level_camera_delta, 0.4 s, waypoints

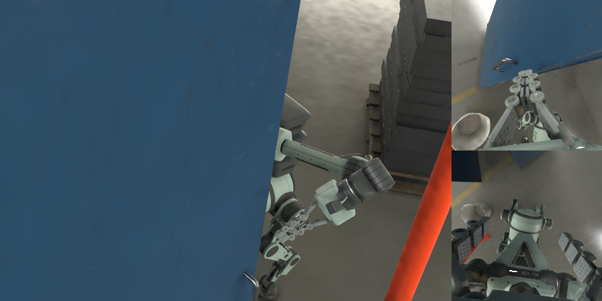R -190 911 1420, 0 100 0, -56 0 83, 116. L 212 959 962, -74 67 -12, -65 -65 38, 0. Camera 2015, 5 61 79, 100 -8 0

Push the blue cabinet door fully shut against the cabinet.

R500500500500500500500 L452504456502485519500
